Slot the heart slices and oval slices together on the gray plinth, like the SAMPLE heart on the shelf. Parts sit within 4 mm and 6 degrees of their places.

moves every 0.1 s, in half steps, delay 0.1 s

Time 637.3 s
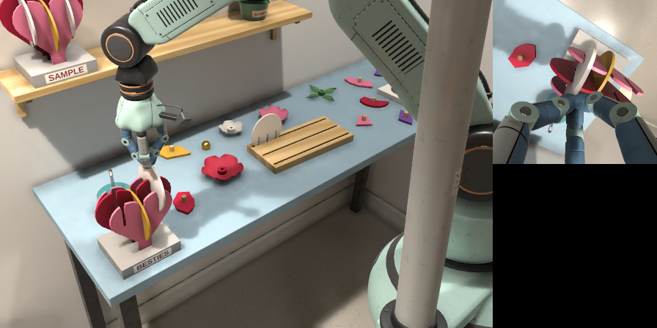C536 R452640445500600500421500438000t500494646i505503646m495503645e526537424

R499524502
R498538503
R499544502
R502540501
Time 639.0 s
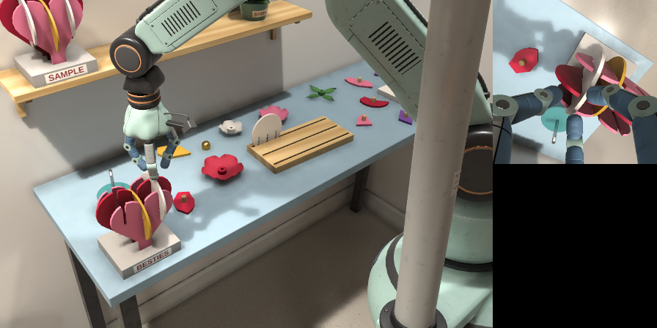C536 R455646447500600500421500438029t500477647i519511646m481511647e526538425

hold
R500506500
R503512499
R502516501
R499518502
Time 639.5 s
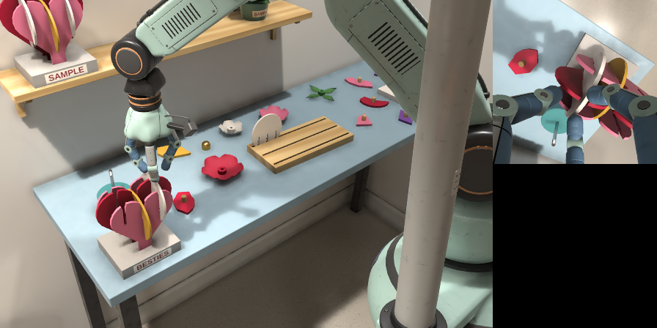C536 R455647447500600500421500438030t500477647i520511646m480511647e526538425

R499524502
R499528502
R502524501i500501501
R502518501
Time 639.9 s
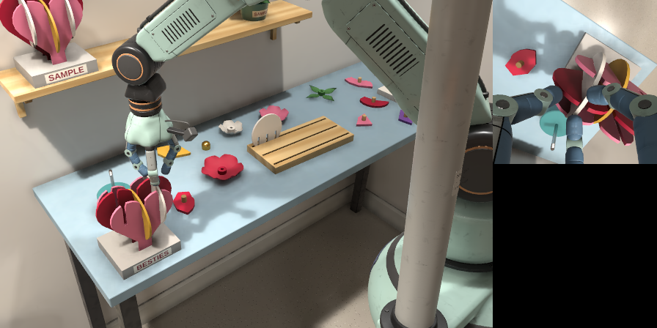C536 R454650447500600500421500438029t500477647i520510645m480511646e524540426

Ri500502502
hold
Ri501503503m500501501
hold
R502516501m501502501
R501506503
R502494504i502504503
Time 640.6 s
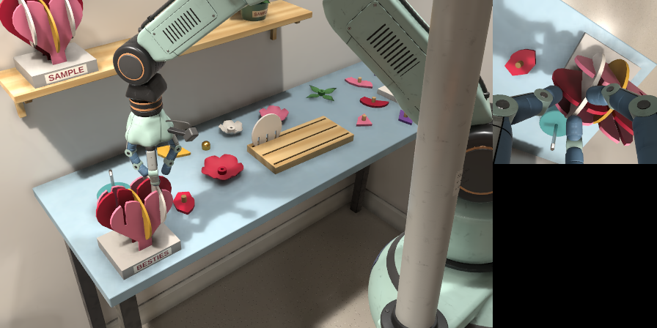C536 R455650447499600500421499438030t500477647i519511646m479511647e525540426

R508480513
R519470529i501501501m500499500
R538474555500508500500i500498499
R552482573500516500500i499498498
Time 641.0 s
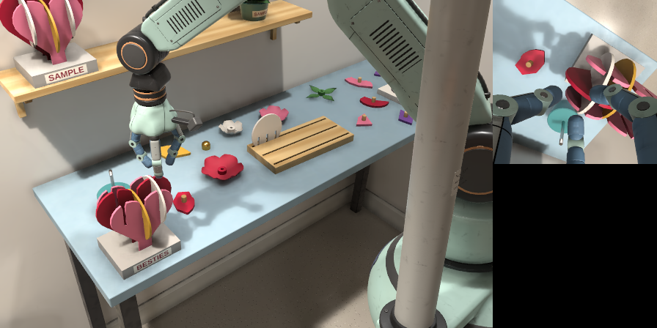C536 R458645452500600500421500439032t500477647i521514648m480512647e527538427

R554490577500526500500
R547494570500534500500
R542498562501538498500
R540500558501538498500
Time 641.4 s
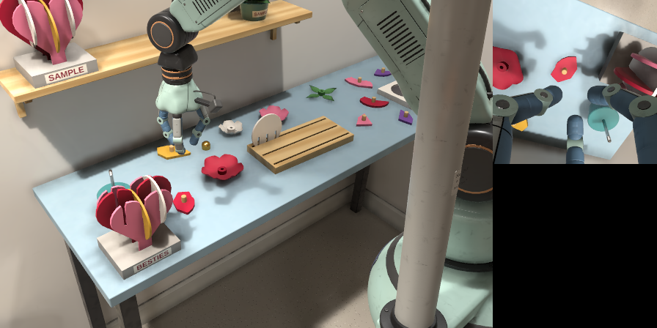C536 R469643468500600500410499457030t500477647i520512647m480512647e534534433

R540500558500538500500
R542500560500538500500
R540500558501536498500
R540500558501538498500
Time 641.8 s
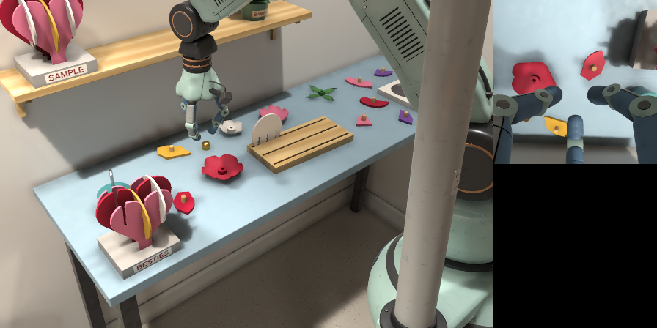C536 R478643481500600500401500484030t500477647i520512647m480512647e538534438

R539500557500538500500
R540500558500538500500
R540500558501538498500
R540502558503538499500
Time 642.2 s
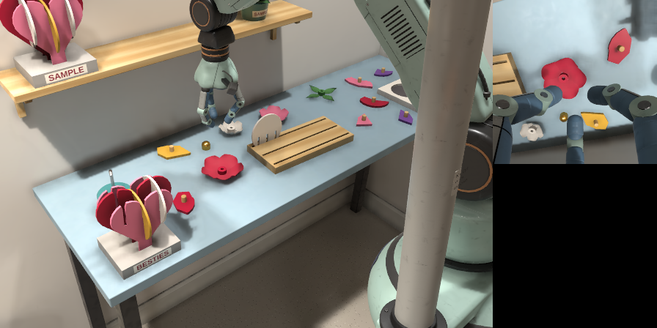C536 R486643493500600499401500513030t500477647i520512647m480512647e541535443

R542502560502538501500
R540504558500538500500
R540506558500538500500
R540506558501538498500
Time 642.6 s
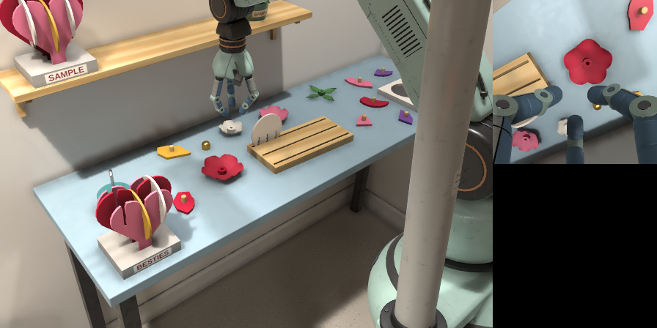C536 R495643506500600500409500541030t500477647i520512647m480512647e544537449

R540508558501538498500
R540510558500538500500
R539512557502538501500
R540516558503536499500
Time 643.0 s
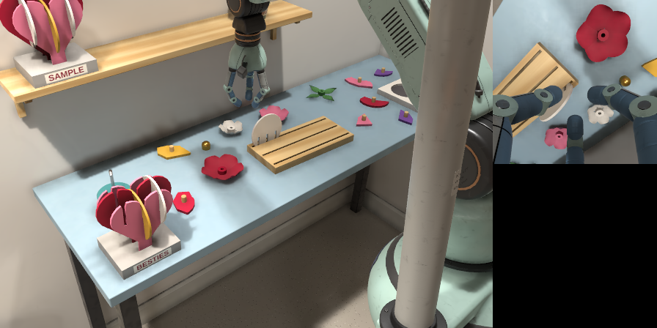C536 R504645519500600499424500565030t500477647i520512647m480512647e547541456

R546526565501534498500
R548538568500532500500
R541550561500520500500
R531558547500508500500
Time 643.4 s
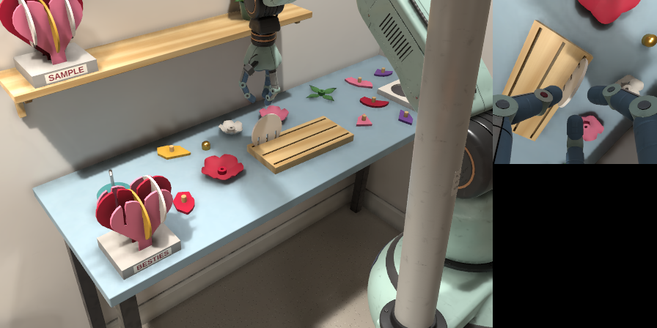C536 R514652533500600499442501582030t500477647i520512647m480512647e550548464

R520554528
R508540513
R502520504
hold
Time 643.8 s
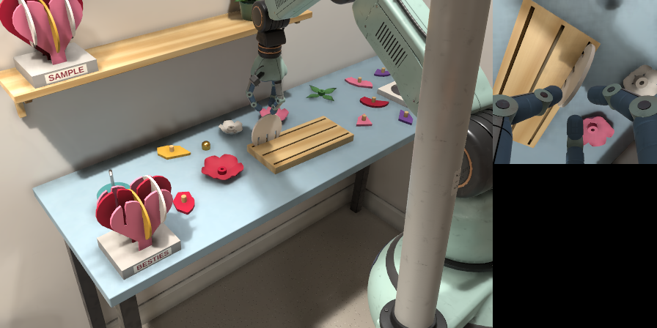C536 R517662539500600499444501583030t500477647i520512647m480512647e551556471

hold
hold
R499516497t500505500i496497500m505497499
R499532497
R501534498t500505500i496497500m505497500
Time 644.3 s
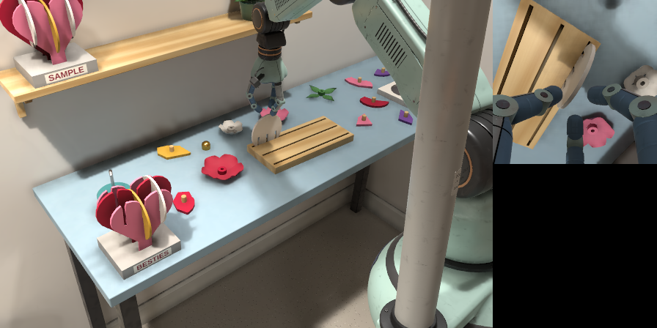C536 R517663538500600500444500583028t500478647i519511647m481511647e550557471

R500526500t500505500i496497500m504497500
Rt500505500i496498500m504497500
R500504500t500505500i496498500m505497500
Rt500505500i495498500m505497500
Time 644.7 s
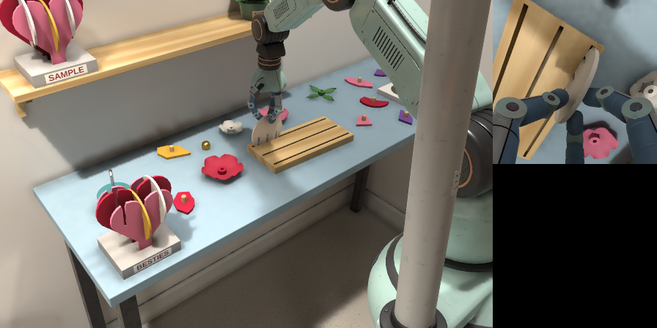C536 R517669538500600499444501583015t500485647i514508647m487508647e550560473

Rt500505500i495497500m505497500
Rt500500499i495497500m500500499
Ri495496499
Rt500500499i494496499m499500499
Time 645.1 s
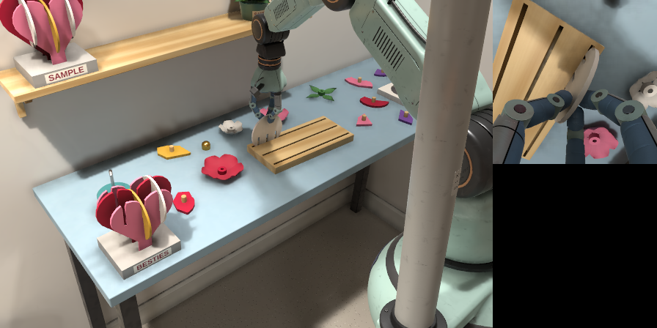C536 R517669538500600500444500583007t500488648i509506647m491506647e550560473

Rt500506498i496497497m505496498
Rt500512495i492494494m511493494
Rt500516492i488491490m516490490
Ri487490490
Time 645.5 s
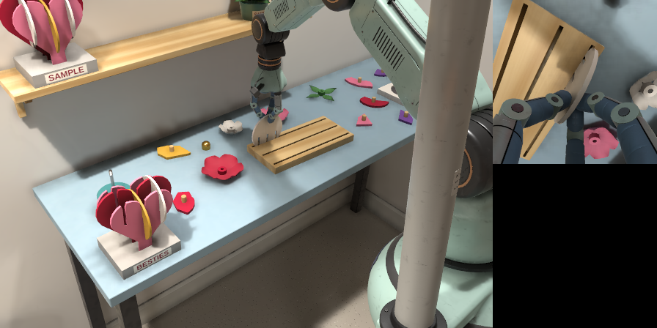C536 R517669538500600500444500583003t500488647i506505646m492505646e550560473

R500498500m512491492
R500492500i488490491m513491491
R500482500t500513493
R500466500
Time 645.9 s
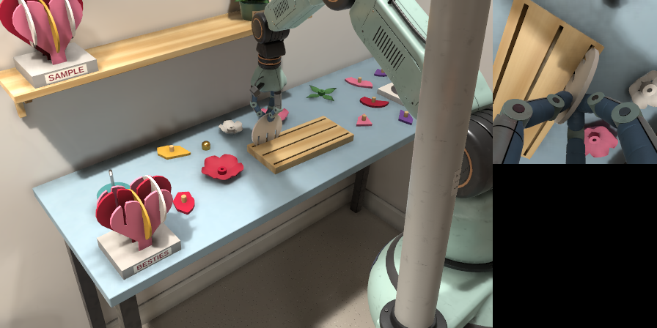C536 R517668538500600500444500583001t500489646i505505646m494505645e550559473

R500448500i486490490
R500430500
R500424500
R500450500
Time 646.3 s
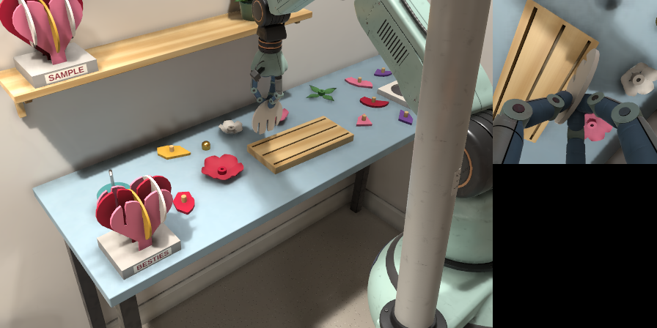C536 R517658538500600500444500583001t500489646i505505646m494505645e551554470

hold
R500500500
hold
R500496500
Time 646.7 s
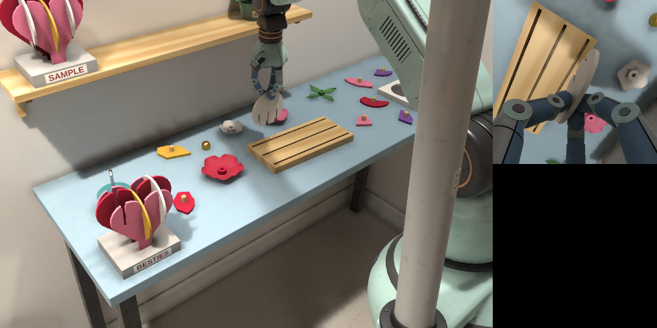C536 R517651538500600500444500583001t500489646i505505646m494505645e552551468

R498478499
R495456497
R488432485500496500500
R482418473500490500500
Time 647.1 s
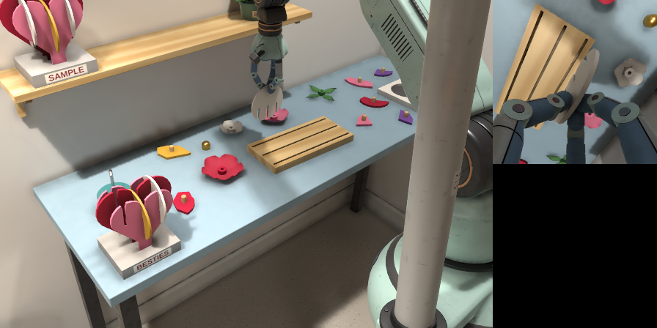C536 R516645538500600500443500582001t500489646i505505646m494505645e552549467

R469416460500482500500
R460428449500472500500
R455444441500466500500
R453456437500464500500
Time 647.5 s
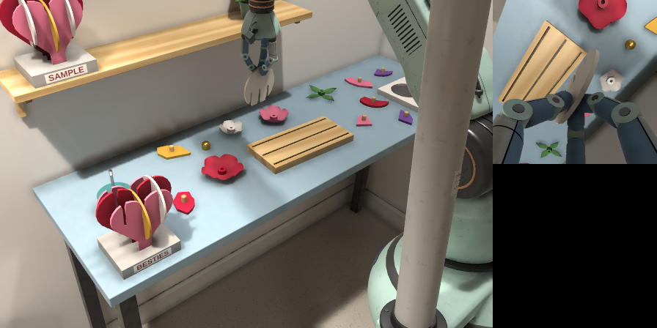C536 R509628528500600500431500572001t500489646i505505646m494505645e552540458

R451466436500464500500
R448474434500464500500
R448482434500464500500
R448486431500464500500
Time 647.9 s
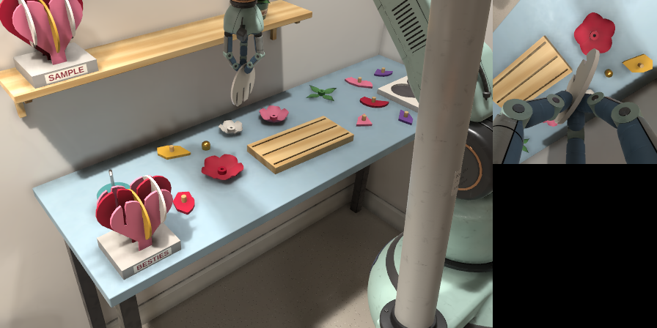C536 R499621514500600501414499551001t500489646i505505646m494505645e550533449

R448490431500464500500
R448494431498464499500
R446494430497464501500
R446498430499464502500
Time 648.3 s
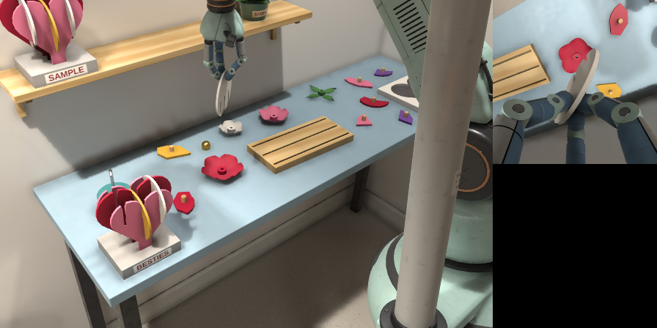C536 R487619499500600501403500525001t500489646i505505646m494505645e547530442

R446500430500464500500
R448500431500466500500
R449500432499466502500
R448500431499464502500
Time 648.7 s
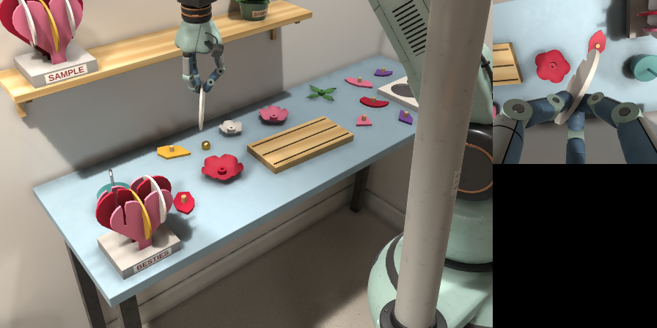C536 R476619483499600501400499499001t500489646i505505646m494505645e544529436

R448500431500464500500
R448500431500464500500
R448500431500464500500
R446502433500464500500
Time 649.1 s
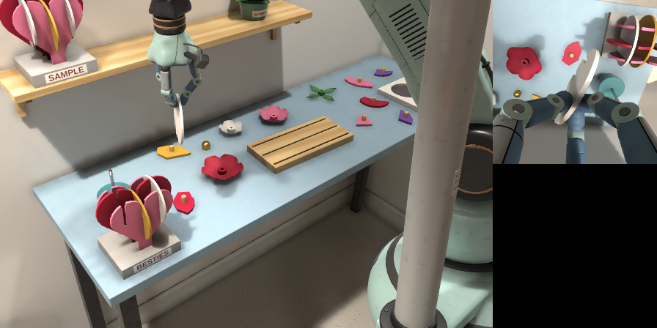C536 R464619468499600501404500472001t500489646i505505646m494505645e539529430

R446502430499464502500
R444502429499466502500
R442504425500470500500
R440506421500474500500
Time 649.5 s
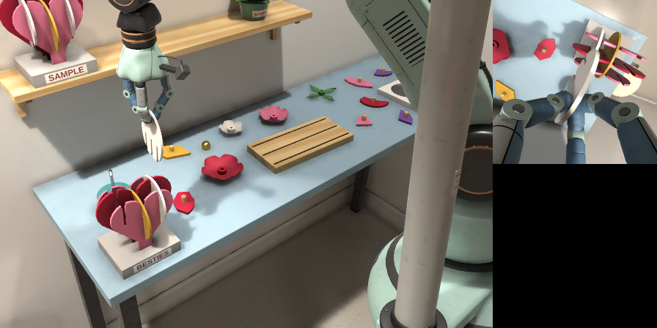C536 R452620453499600501415500448001t500489646i505505646m494505645e533532425

R442510422499484502500
R446510430499494502500
R459512446
R471514464
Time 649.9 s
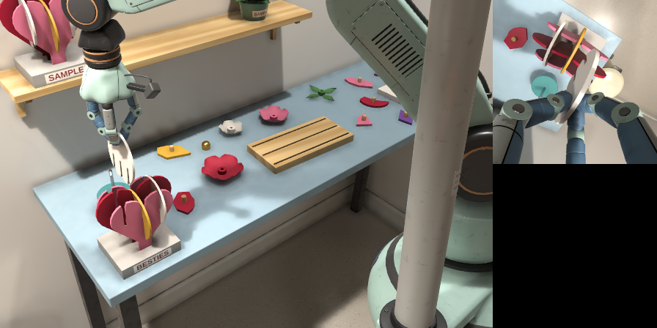C536 R440622436499600501421500439001t500489646i505505646m494505645e525537419

R485510483
R496506495
hold
hold
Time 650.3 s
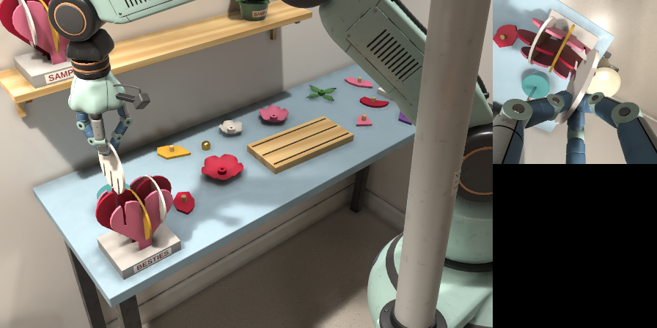C536 R437624433498600501421499439001t500489646i505505646m494505645e521540417

R500500500
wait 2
R502508501
R501518503
R499524502
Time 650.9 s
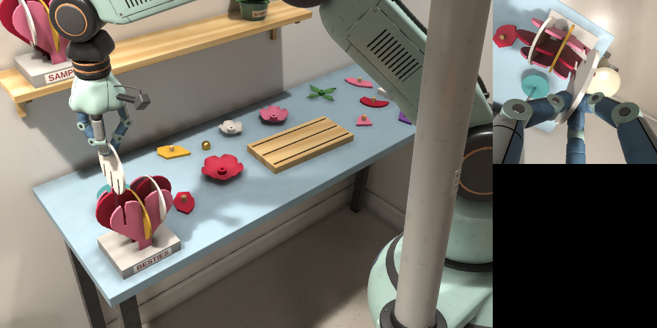C536 R438624433498600501421499439001t500489646i505505646m494505645e521540418

R497524501
R497526498
R495526497
R493524496
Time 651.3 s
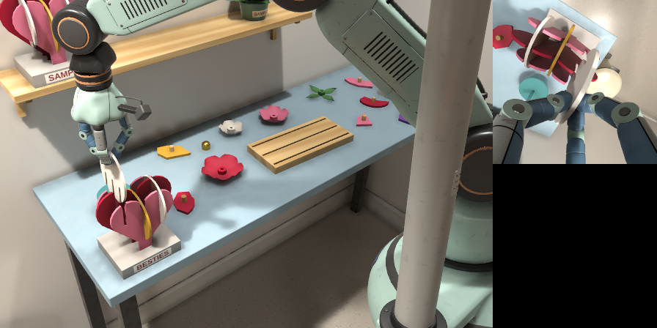C536 R437630433498600501421499439001t500489646i505505646m494505645e520541418

R492524494
hold
R497508498
hold
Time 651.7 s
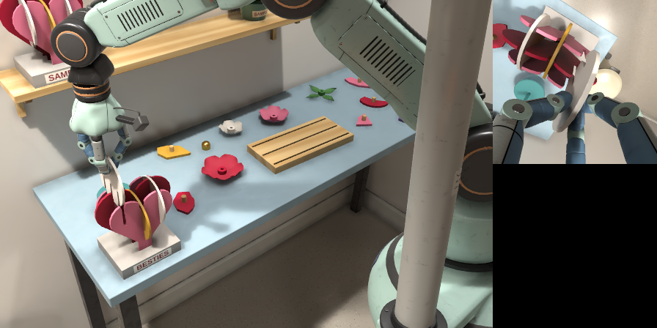C536 R436634432498600501421499439001t500489646i505505645m494505645e518544418

hold
R500502500t500510495i490493493m510493494
R500500500t500504498i496497498m504498498
R500498500t500499500i501500500m499500500
R500494500t500497500i503501500m497501500
R500476500t500495500i504502500m496502500
R502458501t500495500i507503500m495502501
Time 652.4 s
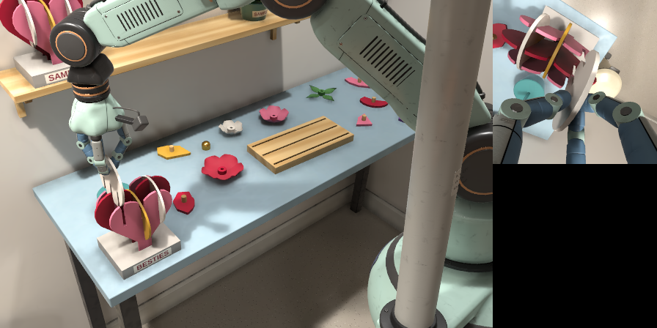C536 R436634432498600501421499439006t500487647i507506646m492506645e518543418

R503458502499498497500t500497500i507503500m495502501
R504468501498498496500i505502501m496501501
R502482501t500501500
hold
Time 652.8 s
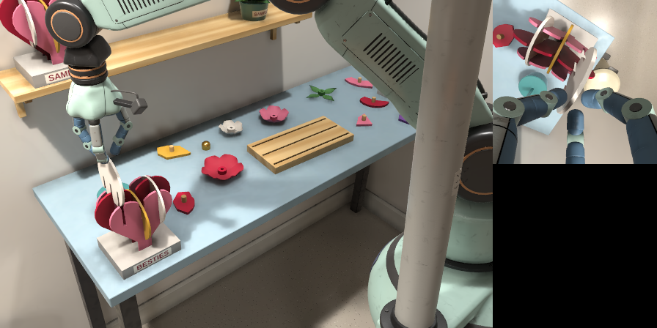C536 R436625432500600500421500438017t500482647i514509646m487508646e520542417

hold
Ri500499500
Rt500505500i496497500m504498500
hold
Rt500505500i495497500m504498500
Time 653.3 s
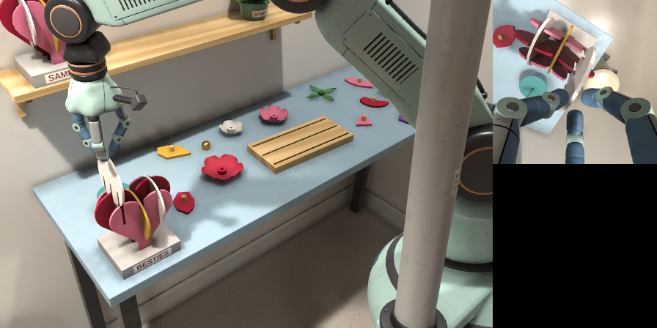C536 R436625432500600500421500438013t500486647i513508647m488507646e520541418

Rt500505500i495497500m504497500
Rt500505500i495497500m504497500
Rt500505500i495497500m504497500
R501502498t500505500i495497499m505498500
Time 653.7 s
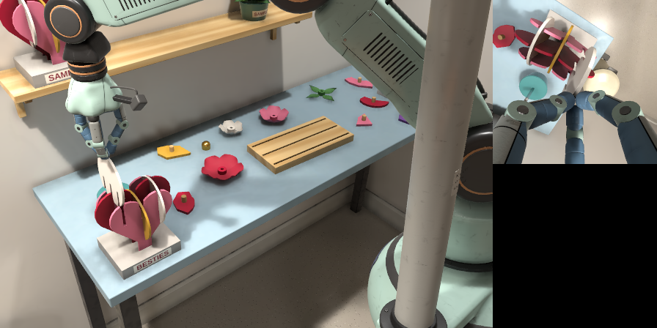C536 R436625432500600500421500438001t500492647i508505647m492504647e520541418

R499510497t500505497i494496496m505497497
R498518496t500506497i493496496m506496497
R493520496
R492520494t500510495i488493493m511493493
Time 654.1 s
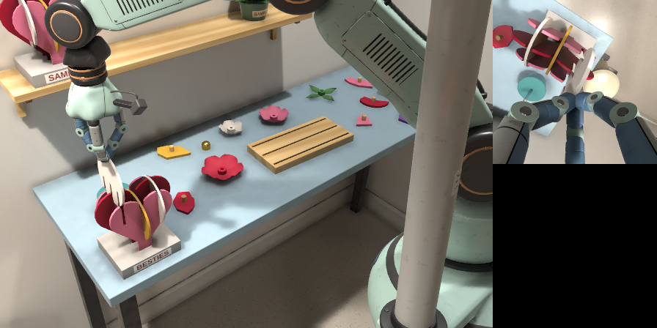C536 R436627432500600500421500438000t500494647i506505647m493504647e519542417

R490526493t500519489i476485481m524486482
R490530493t500527481i466478468m533480469
R490530493i466478467m533479468
R493532496t500526481
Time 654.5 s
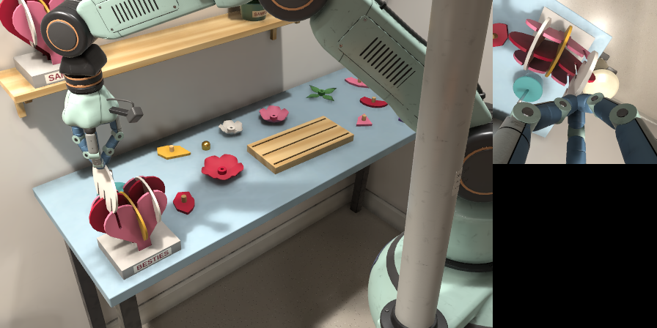C536 R434630430500600500421500439000t500496645i505505647m494505647e517544417

R495534497
R498536499
R498546499
R500554500
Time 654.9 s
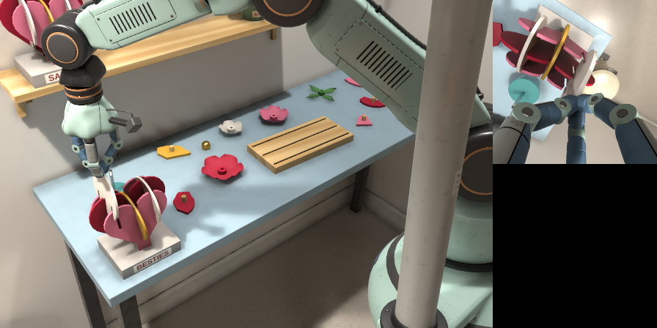C536 R434635430499600500421500439000t500497645i505506647m494505647e516546417

R500542500
R500526500
hold
hold
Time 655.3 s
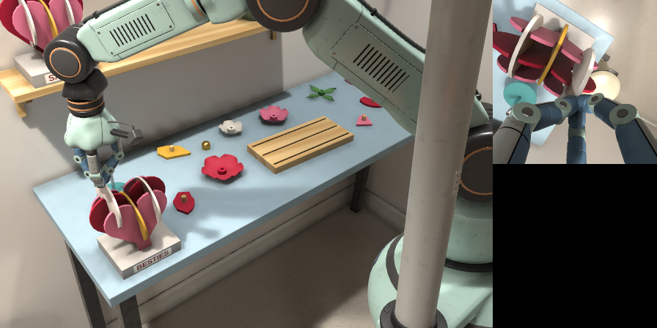C536 R433640430500600500421500438000t500497645i505506647m495506647e515548417

R499526504
R498540506
R499548504
R501546503
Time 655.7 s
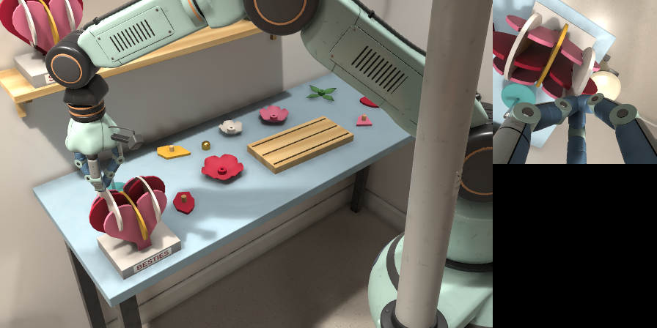C536 R433642430499600500421500438000t500497645i505506647m495506647e514549417

R501536503t500525482
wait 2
R502514501
R502512501t500524483i467478468
R502504501t500515489i477483479m523484479
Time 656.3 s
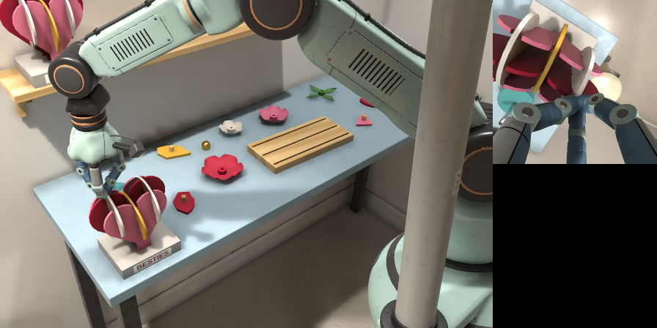C536 R433647430499600500421500439000t500497645i505506647m495506647e513551418

R502496501t500496498i498495494m503496494
R506492506t500484501i513505499m488505499
R510490509t500482502i515507501m486507501
R512494511
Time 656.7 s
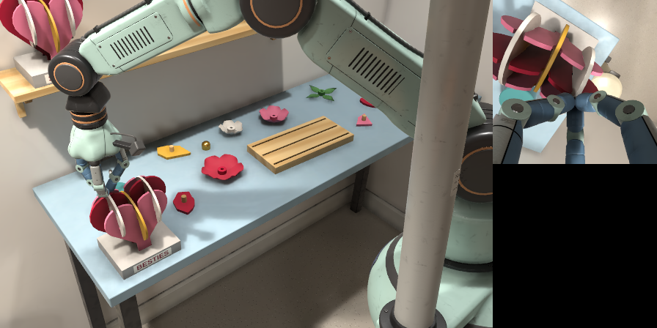C536 R434646431500600500421500439009t500487645i510506645m490506645e513550418

R512500508i507503501
hold
hold
hold
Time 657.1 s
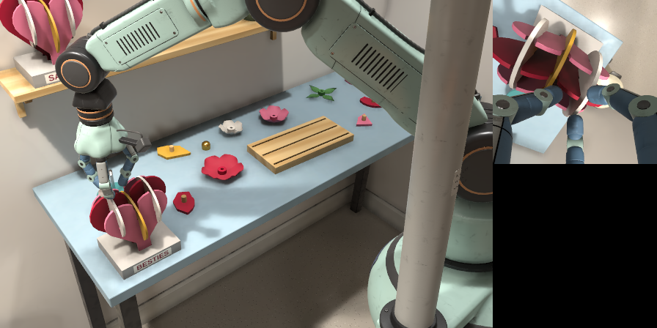C536 R436645432500600500421500439030t500477647i520511647m480512647e515548419

R500502500
R500508500
R500514500
R498516499
R500520500
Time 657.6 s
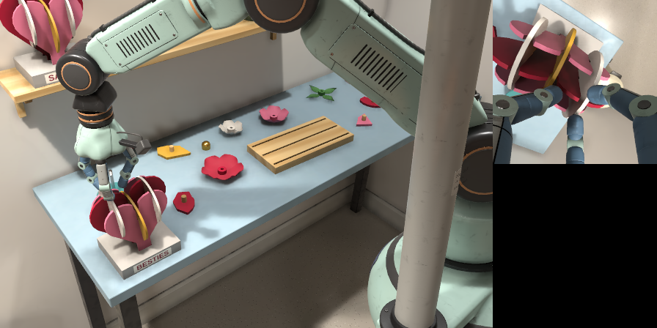C536 R436647432499600500421500439030t500477647i520511646m481512646e514549419

R501526498
R503530499i499501501
R502530501m498501501
R502526501
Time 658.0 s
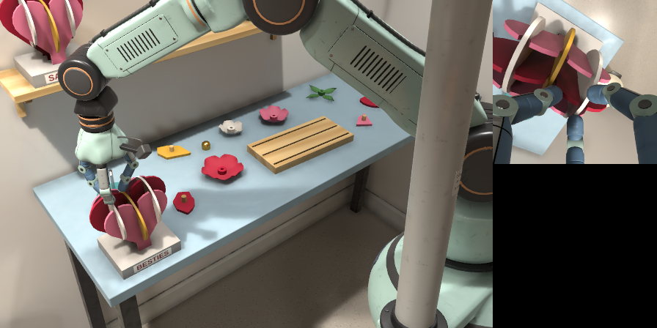C536 R435649432499600500421499439029t500477647i520511646m481511646e514549419

R502522501i499502501m498500502
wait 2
R502508501
R503494502m497500503
R512478508
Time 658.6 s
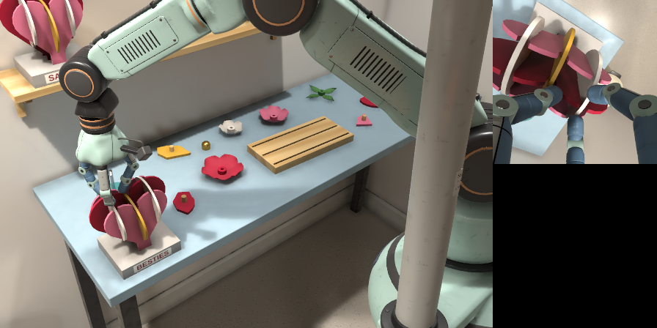C536 R435650432498600500421499438030t500477647i520511646m481512646e514550419

R522468517m499500501
R539478528i500499500m501500499
R548492537
R541502532m501500499
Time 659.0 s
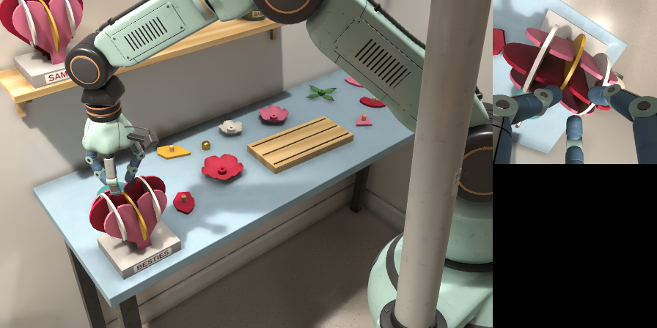C536 R440645436500600500421500439031t500477647i520513647m479512648e518545420

R529506522m501500499
R515510510
R507512504
R505514503
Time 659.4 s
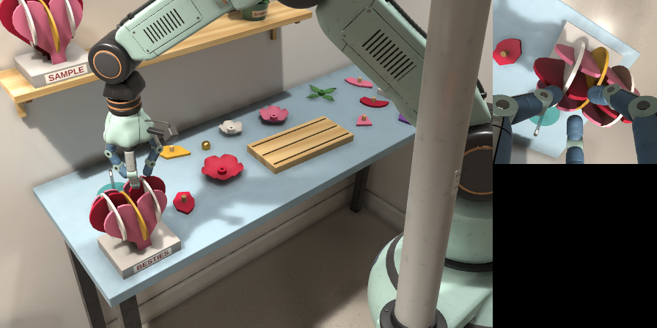C536 R447646441500600500421500439030t500477647i520512647m480512647e521542423

R507512507
R509514508
R508516506
R505512503t500498501
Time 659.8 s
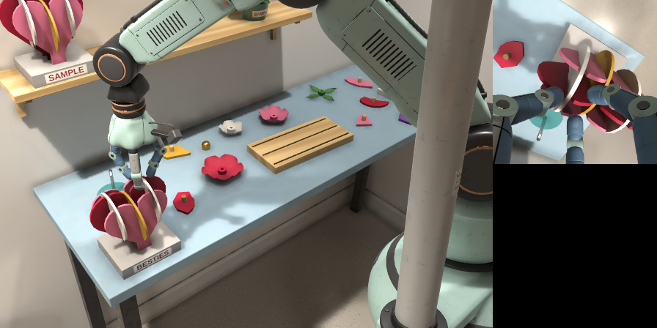C536 R448647442500600500421500439029t500479646i520512647m480512647e521542423

R502506501
R500496500t500497502
R498488499
R500488500
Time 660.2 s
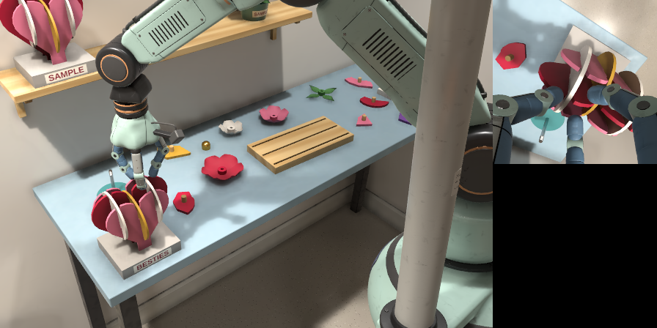C536 R449648443500600500421500439029t500478646i520512647m480512647e522541424

R501494498t500501499
Rt500501499
hold
R500496500t500495500i505502500m495503500
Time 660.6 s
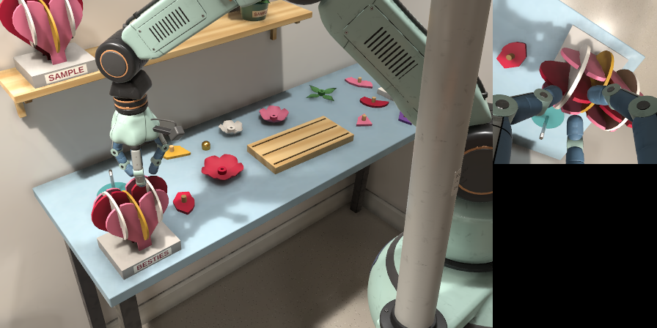C536 R449646442500600500421500439030t500477647i520512647m480512647e523540423

R500474500t500490500i509505500m491505500
R499446497
R503428488
R511422473
